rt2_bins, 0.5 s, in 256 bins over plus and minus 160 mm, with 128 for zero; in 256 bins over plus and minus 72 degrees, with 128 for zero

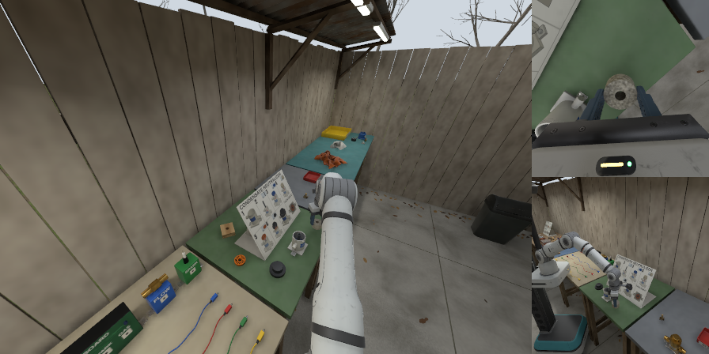R 671 -314 78, 0 0 -100, 0 -100 0, 52. Base. Camera 12 129 795, 84 -20 -51, -23 -97 0

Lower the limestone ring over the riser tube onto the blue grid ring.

0 98 184 195 128 128 128 141 128 128 128
